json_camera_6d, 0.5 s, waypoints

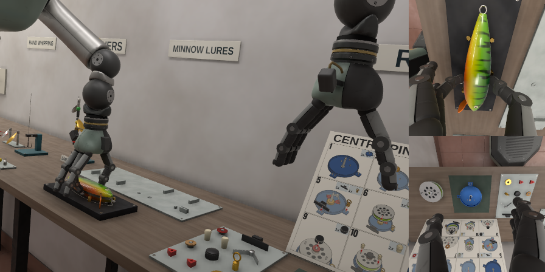R 187 43 509, -13 98 13, -82 -18 55, 126, tips 0 -75 145, 23 74 147, 0 74 147, -23 74 147. L -293 126 902, -12 99 11, 62 -1 78, 43, tips 0 31 145, 23 -79 145, 0 -29 146, -23 -79 144. Base. Camera 324, 13 -98 -13
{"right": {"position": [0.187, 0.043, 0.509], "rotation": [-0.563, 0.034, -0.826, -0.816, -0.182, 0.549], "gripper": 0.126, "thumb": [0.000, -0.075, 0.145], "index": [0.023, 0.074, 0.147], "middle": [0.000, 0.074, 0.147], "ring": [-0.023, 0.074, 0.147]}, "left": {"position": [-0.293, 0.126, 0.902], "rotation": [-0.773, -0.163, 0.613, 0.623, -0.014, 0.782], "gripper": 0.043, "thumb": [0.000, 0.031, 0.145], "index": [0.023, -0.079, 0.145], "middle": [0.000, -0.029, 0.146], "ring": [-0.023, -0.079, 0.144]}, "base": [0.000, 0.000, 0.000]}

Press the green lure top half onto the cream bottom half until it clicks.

{"right": {"position": [0.187, 0.043, 0.508], "rotation": [-0.563, 0.035, -0.825, -0.816, -0.182, 0.549], "gripper": 0.126, "thumb": [0.000, -0.075, 0.145], "index": [0.023, 0.074, 0.147], "middle": [0.000, 0.074, 0.147], "ring": [-0.023, 0.074, 0.147]}, "left": {"position": [-0.291, 0.122, 0.901], "rotation": [-0.772, -0.165, 0.614, 0.624, -0.015, 0.781], "gripper": 0.028, "thumb": [0.000, 0.009, 0.138], "index": [0.023, -0.079, 0.145], "middle": [0.000, 0.004, 0.134], "ring": [-0.023, -0.078, 0.145]}, "base": [0.000, -0.001, 0.000]}
